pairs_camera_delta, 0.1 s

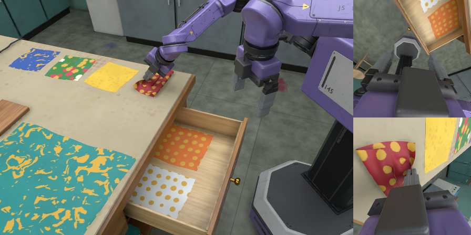R -112 -161 1057, -52 39 76, -75 -64 -18, 2. L 177 -48 655, 4 70 71, -39 -64 66, 94. Camera 1510, -4 -71 -71

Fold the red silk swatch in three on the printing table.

R: position x=+13 y=+3 z=-7 rotation rx=+3.0 ry=-5.2 rz=+4.9 grip=+2 | L: position x=+0 y=+0 z=+0
